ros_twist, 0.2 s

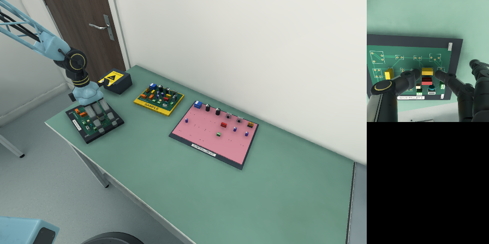R 656 26 50, -3 -3 -100, -70 -72 4, 29, tips 0 -27 176, 30 97 176, 0 25 178, -30 97 175. Camera 96 -399 674, 66 4 -75, 7 -100 1

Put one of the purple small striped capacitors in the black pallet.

twist: {linear: {x: 0.000, y: -0.059, z: 0.113}, angular: {x: 0.00, y: 0.00, z: 0.08}}
gripper: {position: 0.036}
thumb: {thumb_x: 0.000, thumb_y: 0.000, thumb_z: 0.000}
index: {index_x: 0.000, index_y: 0.045, index_z: -0.029}
middle: {middle_x: 0.000, middle_y: 0.000, middle_z: 0.000}
ring: {ring_x: 0.000, ring_y: 0.059, ring_z: -0.039}
